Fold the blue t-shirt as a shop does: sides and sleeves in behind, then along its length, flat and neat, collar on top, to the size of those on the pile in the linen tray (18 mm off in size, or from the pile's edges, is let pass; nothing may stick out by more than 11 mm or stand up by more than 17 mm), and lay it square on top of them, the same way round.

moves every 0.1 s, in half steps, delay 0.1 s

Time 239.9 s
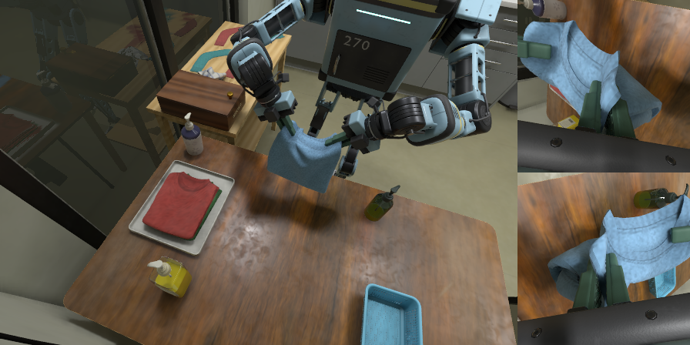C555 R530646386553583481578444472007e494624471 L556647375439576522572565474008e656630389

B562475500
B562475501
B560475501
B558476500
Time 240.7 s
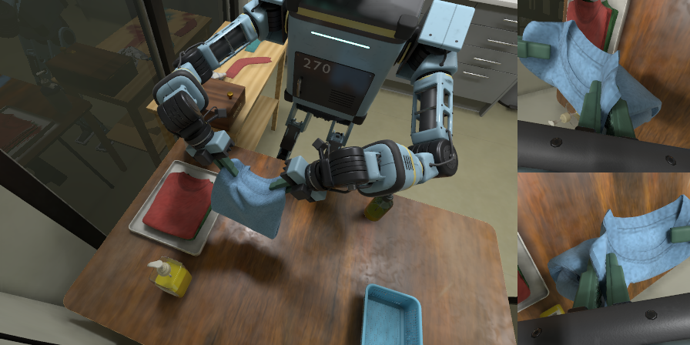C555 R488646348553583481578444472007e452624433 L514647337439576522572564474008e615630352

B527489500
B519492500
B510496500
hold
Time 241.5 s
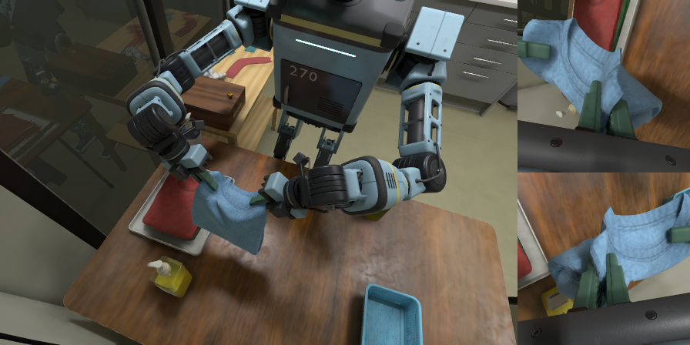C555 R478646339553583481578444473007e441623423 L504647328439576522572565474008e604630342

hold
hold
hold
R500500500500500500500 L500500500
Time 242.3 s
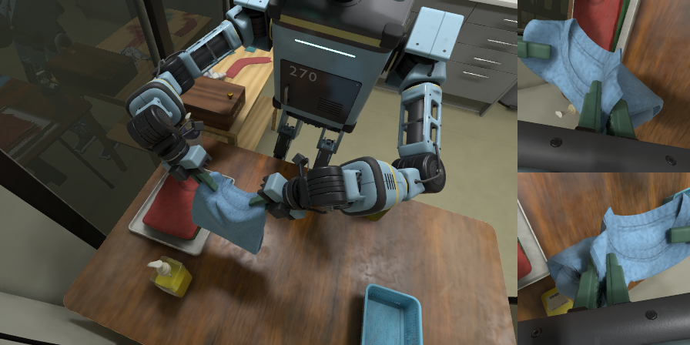C555 R478646339553583481578444472007e441624423 L503647328439576522572564474008e604631342

hold
hold
Le505492496
Le510480490
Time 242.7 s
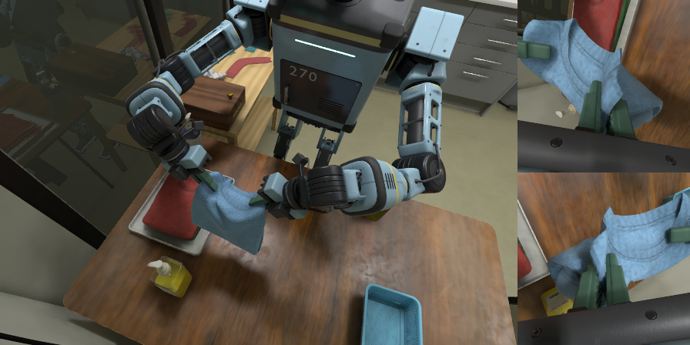C555 R478646339553583481578444473007e441624423 L503647328439576522572565474008e604630342

Le515470487
Le515466487
L500498500e515464487
R494502502 L496500501e506472491
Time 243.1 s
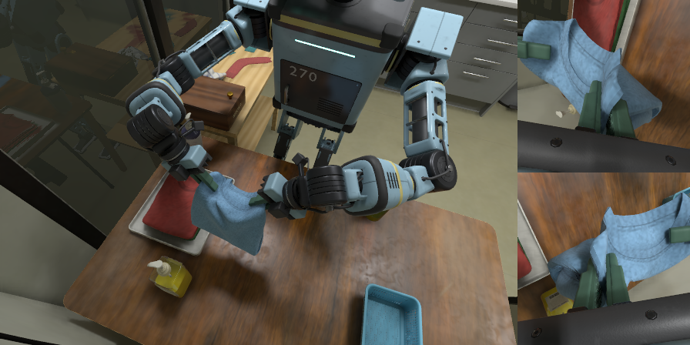C555 R478646339553583481578444473007e441624423 L503647328439576522572564474008e607625339

R482504506501502502500 L485502503e493486498
R472504509502504503500 L473504507500498500500e480494503
R464506509502504503500 L468508511499496498500
R460508510502504503500 L464508512499496498500
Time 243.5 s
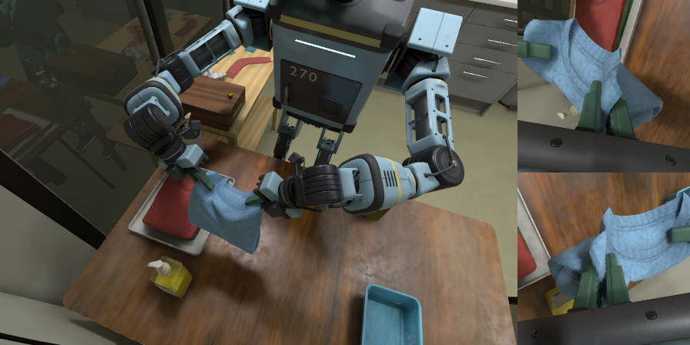C555 R475647340552583481578445471007e440623424 L500647329439576522572565474008e605621339

R457508512502506503500 L458508511500496500500
R452508513504506505500 L455508513502494499500
R448510514504506505500 L452508516499494498500
R446510515504506505500 L449510515499494498500
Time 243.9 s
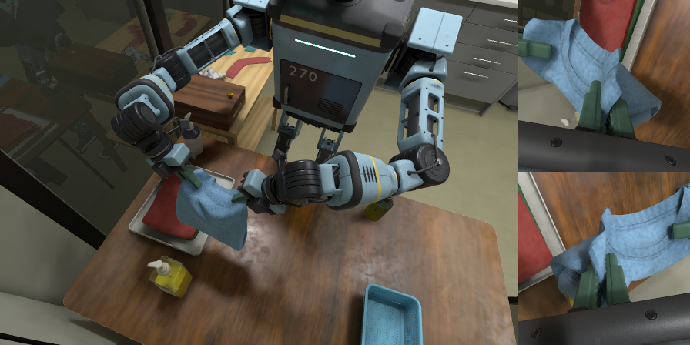C555 R465649342549585481578447467007e438623428 L491649331439577520573564477008e597621340

R445510516504506505500 L446510515499494498500
R443510514504508505500 L446510515499494498500
R441510514504508505500 L445510516499494498500
R440510517504508505500 L443512514499494498500
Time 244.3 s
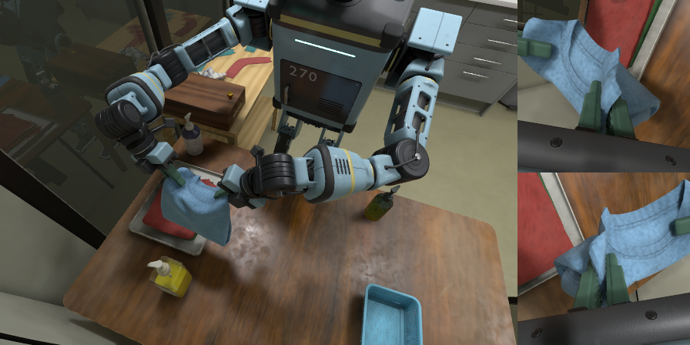C555 R453651345546587481578450462007e435622431 L479651335439577517574563479008e586621344

R442510516504506505500 L443512514499492498500
R442512516504506505500 L446510515
R443510514504508505500 L449510515499494498500
R448510514504508505500 L451510514499492498500e451484528
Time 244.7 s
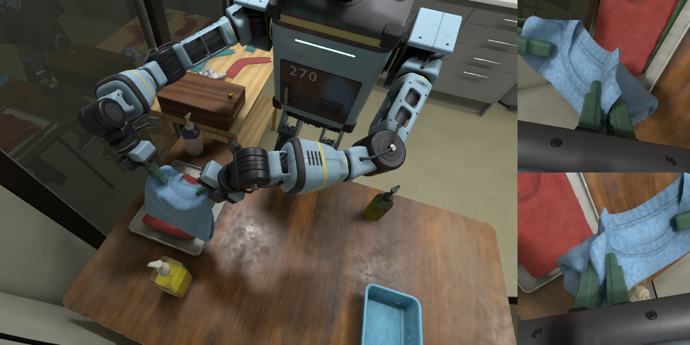C555 R441654348543588481577453457007e434621433 L467654339439578515575563482008e574620350

R451510514504506505500 L455510513e454480529
R452508513504506505500 L458508511499494498500e455480530
R456506510504506505500 L463506510
R460508510504506505500 L466508508499496498500
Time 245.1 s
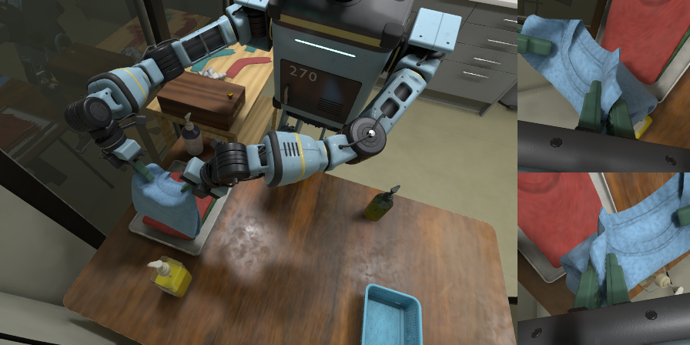C555 R430656351540590481576456453007e433620434 L456656342439578512576563484008e564616357

R466506508 L472506506499494498500
R475504506501504504500 L481504504
R488502504 L490502500
hold
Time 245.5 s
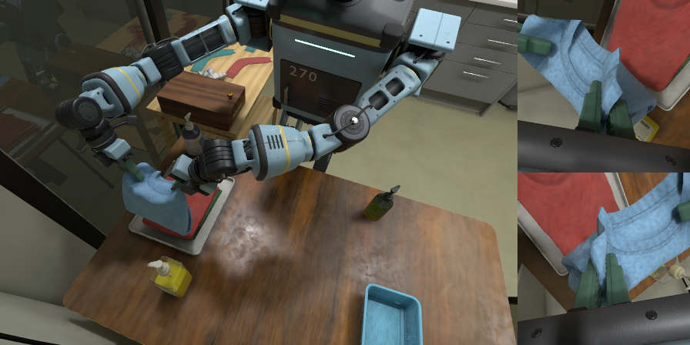C555 R423657353538591481576458450007e432619434 L450657344439578511577562486008e556614364

hold
hold
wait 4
R499508498501500502500 L505508496502498499500
R500516497 L505516496503496498500
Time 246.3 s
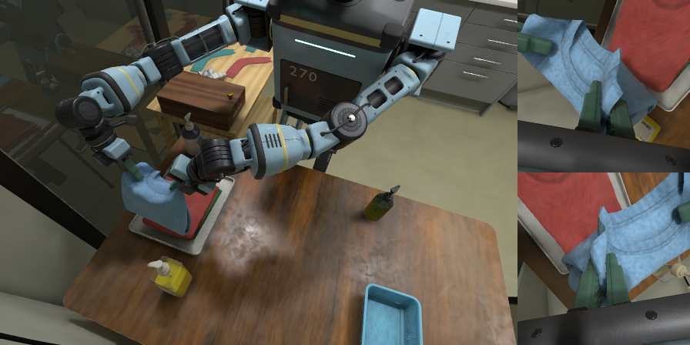C555 R423657353537591481576458450007e432619435 L449657344439578511577562486008e555614365

R502522496501500502500 L504524495503494498500
R500522497501498502500 L503524498502492499500
R502524499 L503524498502492499500
R503524498500498500500 L503524498503492498500
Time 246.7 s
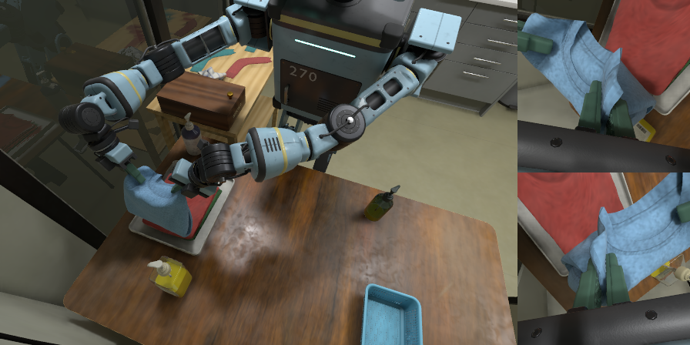C555 R423661352537591481577459451007e433620434 L449662344439578510578562490008e555616365

R502526499 L503526500504492499500
R500524500501498502500e500502500 L504526502504492499500
R504522505e496504508 L506524505
R505520514e494510519 L510522513
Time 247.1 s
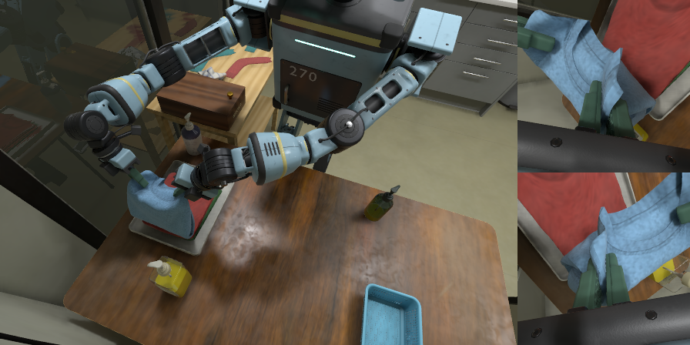C555 R424667352538591482577458452007e434622433 L449667345438578509578562495008e556619365

R508520524501502502500 L512520523500500497500
R510518530 L513520528500502497500
R513522535503502500500 L514522532
R513520535 L514520532
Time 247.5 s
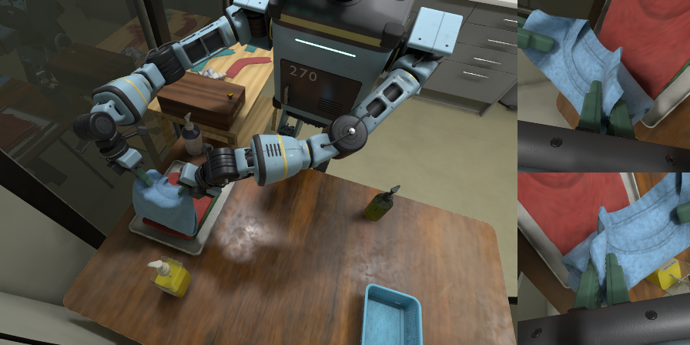C555 R425671357537591483577459452007e432625439 L451671349439579510578562495008e559623364

R510522530502502499500 L513522528502502499500
R509524526 L511526522e512512493
R507526522504500499500 L508528521502504499500
R505528521 L508528521
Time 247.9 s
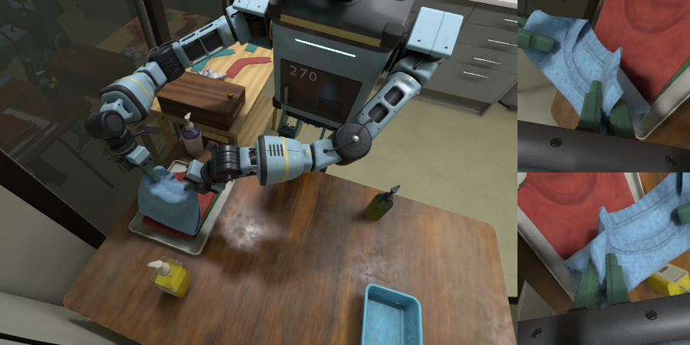C555 R428676364538591483577459451007e430628447 L453676356439579511578562494008e563627362

R507526520504502499500 L509530518502502499500
R507526520504502499500 L509528516502502499500
R506526518503502500500 L509526516502502499500
R506526518503502500500 L507526517502502499500
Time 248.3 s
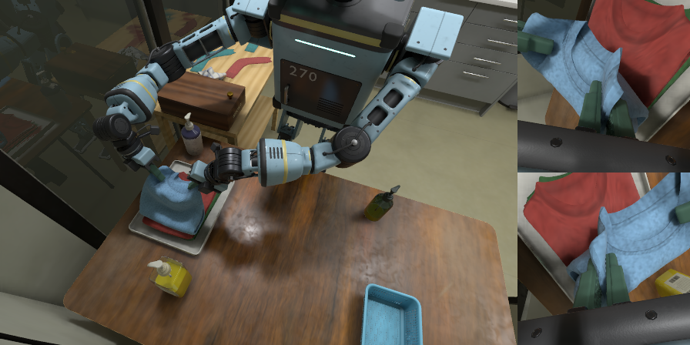C555 R429682368539591486576460449007e429630451 L455682360439578513578562493008e564631362

R505522516503502500500 L506526515502502499500
R505520516503500500500 L506522515502502499500
R505518514503500500500 L507520512500502497500
R504518512503502500500 L507520510
